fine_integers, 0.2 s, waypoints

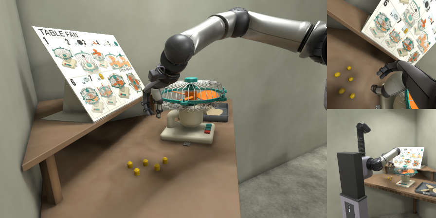R 554 1 922, -1 0 -100, 86 -51 0, 25, tips 12 20 105, 20 58 105, 5 58 105, -8 33 56. Base. Camera 349 541 1096, 30 -92 -27, -95 -30 -4
55402,118,92242,-27263,-15590,89,2546,1243,2034,10451,1985,5834,10524,531,5847,10508,-817,3347,5557,0,0,0

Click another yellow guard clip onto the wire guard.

54401,3155,86370,-25961,-17519,47,2578,1233,2067,10445,1983,5840,10522,528,5854,10505,-819,3346,5567,-4,-9,-1
